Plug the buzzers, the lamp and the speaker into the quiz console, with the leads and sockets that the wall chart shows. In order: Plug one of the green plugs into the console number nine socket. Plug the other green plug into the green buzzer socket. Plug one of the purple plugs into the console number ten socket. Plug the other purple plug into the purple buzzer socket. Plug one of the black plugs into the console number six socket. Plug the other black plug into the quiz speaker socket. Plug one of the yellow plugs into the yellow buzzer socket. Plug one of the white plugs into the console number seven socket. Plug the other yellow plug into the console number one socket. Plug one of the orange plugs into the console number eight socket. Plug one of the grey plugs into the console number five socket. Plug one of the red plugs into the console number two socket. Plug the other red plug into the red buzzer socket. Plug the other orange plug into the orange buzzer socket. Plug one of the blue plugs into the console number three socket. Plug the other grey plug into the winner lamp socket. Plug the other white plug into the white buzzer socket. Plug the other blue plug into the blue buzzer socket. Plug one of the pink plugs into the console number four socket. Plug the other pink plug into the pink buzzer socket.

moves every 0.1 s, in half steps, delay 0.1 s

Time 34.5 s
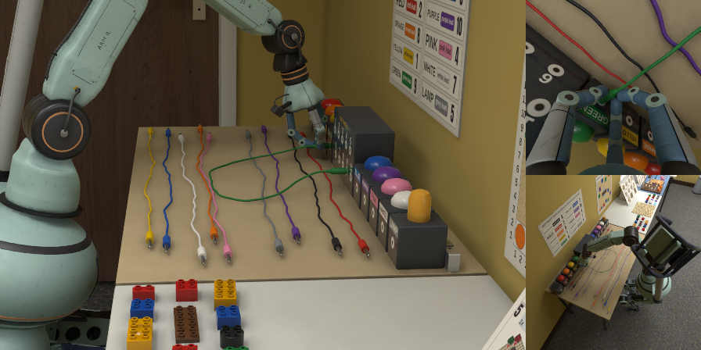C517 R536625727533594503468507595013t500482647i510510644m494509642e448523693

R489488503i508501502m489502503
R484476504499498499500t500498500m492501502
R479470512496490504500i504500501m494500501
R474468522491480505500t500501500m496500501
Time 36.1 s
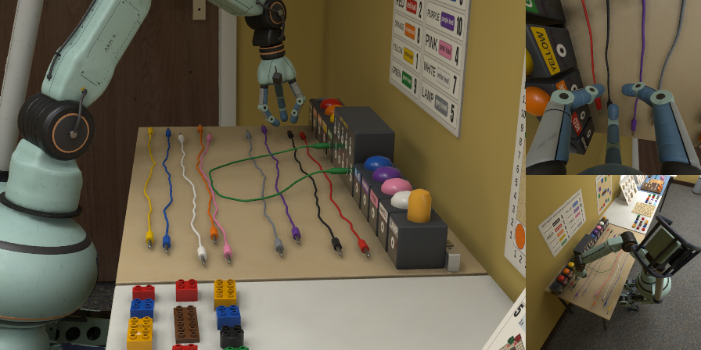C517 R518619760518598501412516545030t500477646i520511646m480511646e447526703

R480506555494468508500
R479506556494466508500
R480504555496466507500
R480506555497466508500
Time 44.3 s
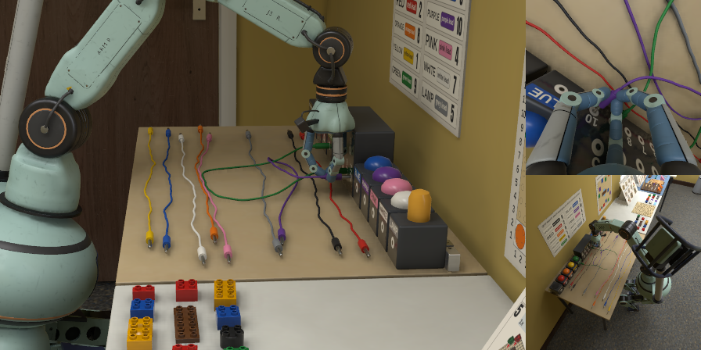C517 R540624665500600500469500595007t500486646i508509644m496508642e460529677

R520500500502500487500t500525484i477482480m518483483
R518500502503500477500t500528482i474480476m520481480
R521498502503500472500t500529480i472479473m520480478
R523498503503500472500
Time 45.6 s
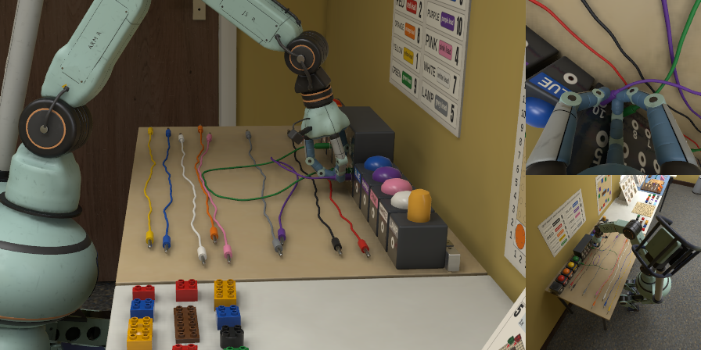C517 R544624665527596503470506595007t500487646i508508643m498509642e452523678

R497498503502498493500t500496499i505499501m490502502
R496500504502498490500t500490501i512503503m484506505
R494500503502500490500t500490501i513504504m484506505
R493498501502500490500t500491502i513504504m488503504
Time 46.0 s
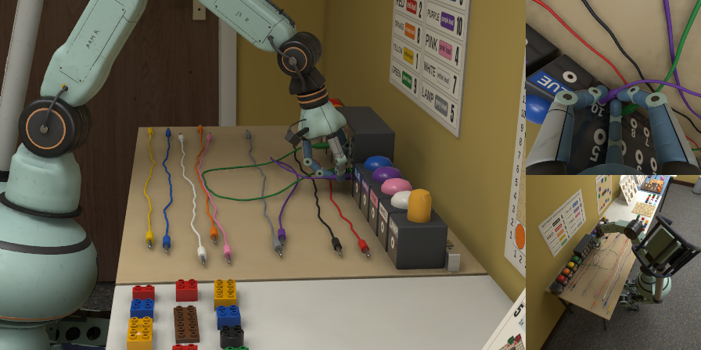C517 R543624666533594504470507595019t500480646i514509645m488511644e450522678

R490488498t500497500i505502501
R485476495501504499500t500501500i501501500
R482472490503512503500m499499500
R482474481507522507500i499500500
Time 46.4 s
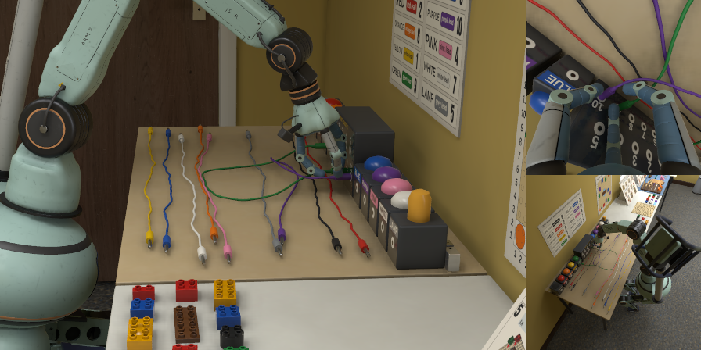C517 R541621665536593504472507596032t500476647i521512647m480512647e445520679

R482478473510528507500
R481482466511532509500
R482490461510534510500
R485496459510534510500
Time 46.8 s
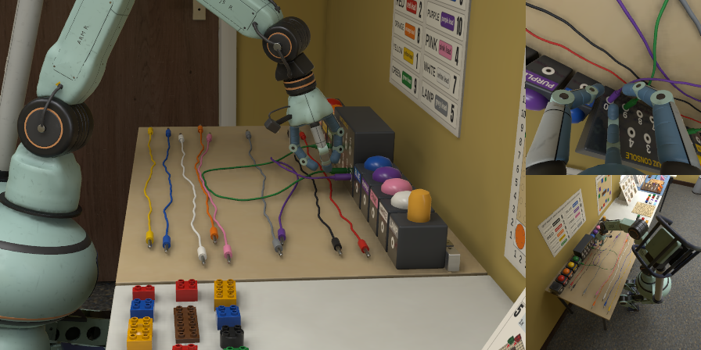C517 R536616659531595504493498600031t500477647i521512647m480512647e442518678

R487500457510534510500
R488502459507534510500
R490504457507534510500
R490504457507534510500
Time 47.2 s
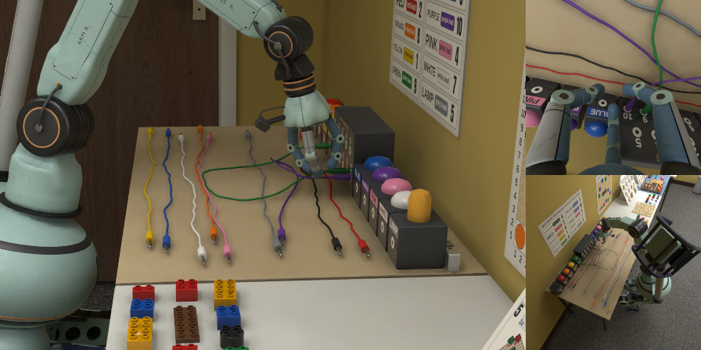C517 R533616650525597503519492598031t500477647i521512647m480512647e444519676

R488506456507536510500
R488504456505534509500
R488504456505534509500
R488506456505534509500
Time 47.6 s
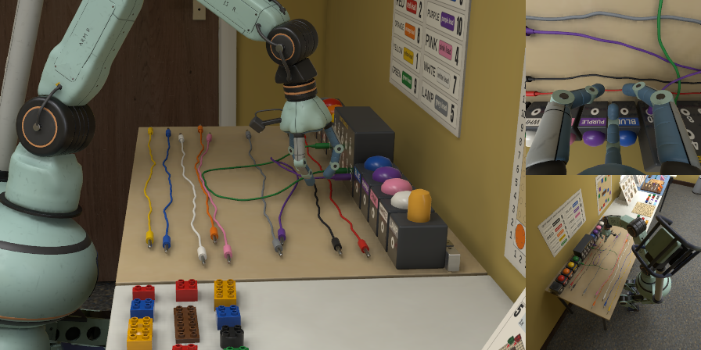C517 R531617640519598502544490589031t500477647i521512647m480512647e447520673

R490506457504534510500
R488506456503536509500
R488506456503536509500
R488504456503534509500
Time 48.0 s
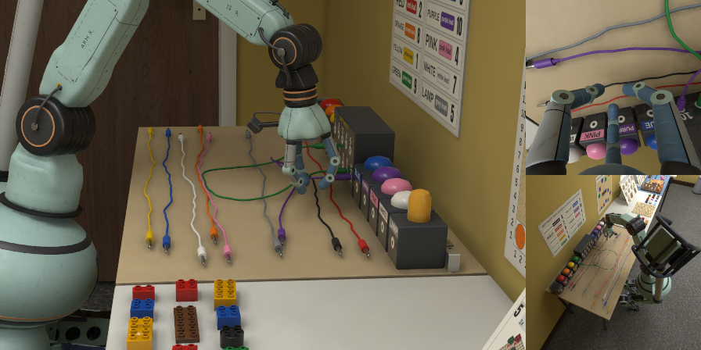C517 R528619631513599501567490573031t500477647i521512647m480512647e450522669

R488506456503534509500
R488506456503536509500
R488506459501536510500
R487504457500536508500
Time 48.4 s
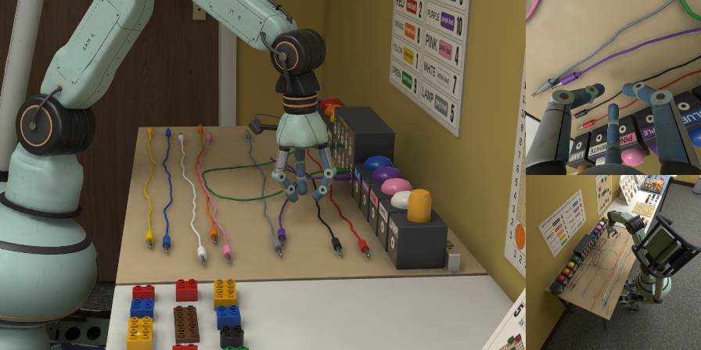C517 R525620621506600501585494553031t500477647i521512647m480512647e453525664

R488504456500534508500
R488506456500534508500
R491506462498530507500
R492504469498524507500
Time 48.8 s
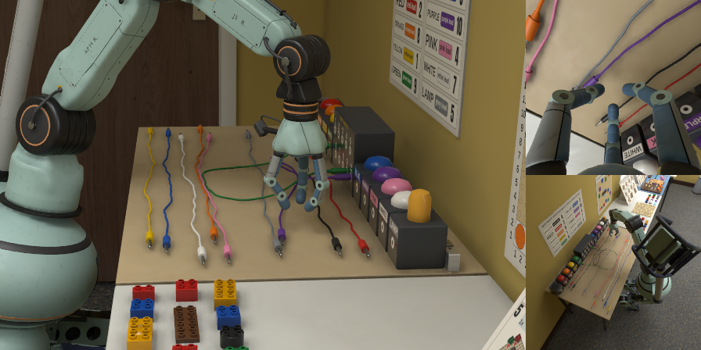C517 R523621612500600501596500529031t500477647i521512647m480511647e457527659

R493502479498518504500
R496502484500512503500
R499500493499506501500
hold
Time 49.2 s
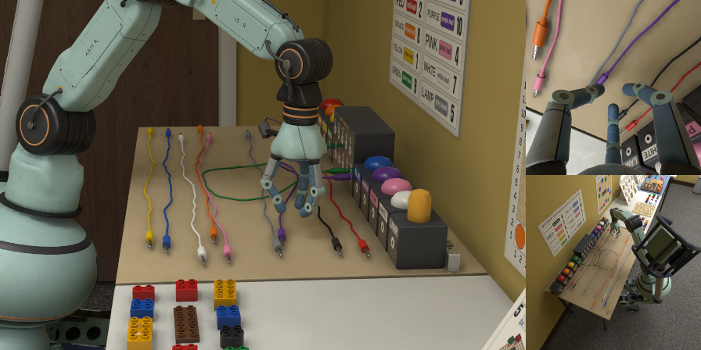C517 R521621607497600501598503518031t500477647i521512647m480512647e458529656

R499500501
hold
R499502499t500497500i502501500m497502500
R493506498500502500500
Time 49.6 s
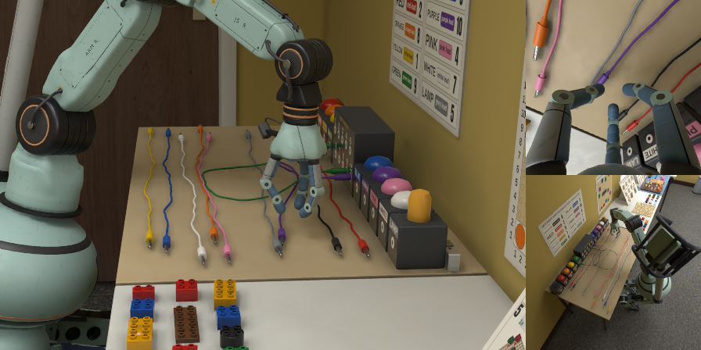C517 R521621607497600500598503518031t500476647i521512647m480512647e458529656

R485512495500504500500i502501500
R479518492500506500500
R476524492501508501500
R483526494
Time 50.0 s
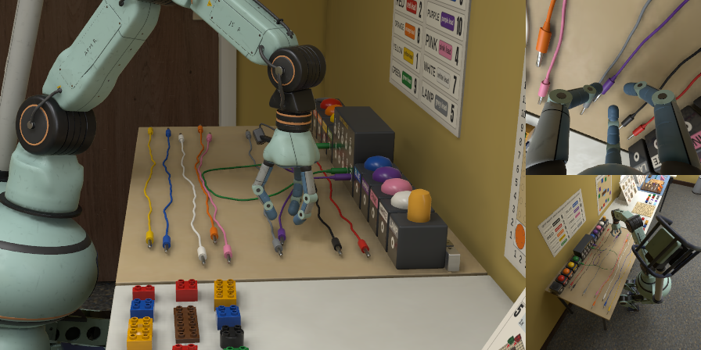C517 R518625606497600500599503514037t500474647i522513647m477513647e458529656

R493526498500504500500
R500520500
R500514500
R496506498
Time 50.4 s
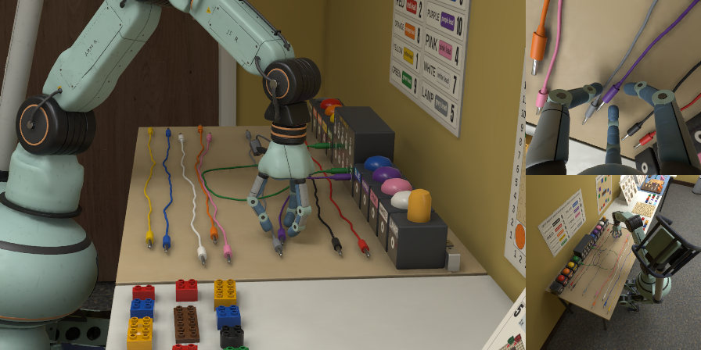C517 R516629606496600501599503511037t500474647i523513647m477513647e458529655

R494504500
R494508500
R497512500
R500512500
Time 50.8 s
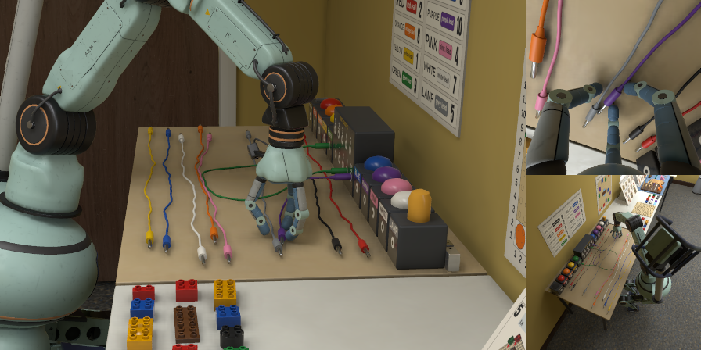C517 R515631606497600501599503511037t500474647i523513647m477513647e458529655

R500510500
hold
hold
Rt500505500i496498500m504498500
hold
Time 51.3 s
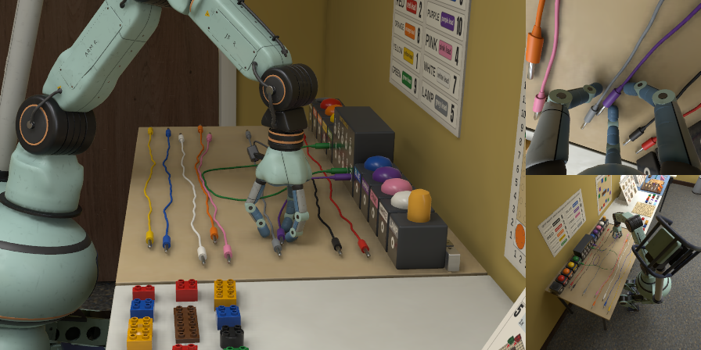C517 R515632606497600500599503511037t500474647i523513646m477513646e458529655

Rt500505500
Rt500505500i496498501m503499501
Rt500505500m503499501
Rt500505500i497498501m503498501
